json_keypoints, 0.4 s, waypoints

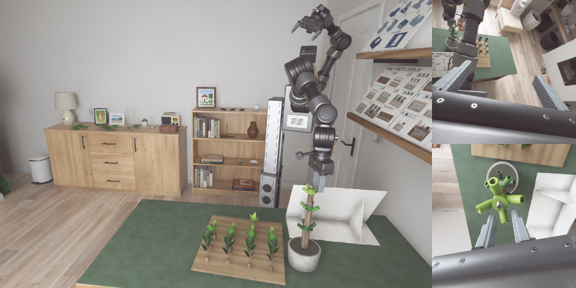R 221 -734 1156, 2 0 -100, -54 84 -1, 27. L 30 -176 1772, -32 -74 -59, -93 13 35, 110. Base. Camera 248 -1785 1627, -39 87 -29, 91 41 1
{"right": {"points": [219.0, -734.7, 1275.8, 233.8, -754.3, 1156.0, 208.2, -714.3, 1155.7]}, "left": {"points": [68.9, -87.9, 1843.1, -30.3, -168.2, 1794.8, 90.3, -184.6, 1749.2]}, "base": [0.0, 0.0, 0.000]}

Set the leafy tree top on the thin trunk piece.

{"right": {"points": [203.3, -727.3, 1314.9, 219.6, -758.2, 1196.7, 186.4, -712.7, 1193.7]}, "left": {"points": [68.5, -87.1, 1843.2, -30.7, -167.4, 1794.9, 90.0, -183.9, 1749.4]}}
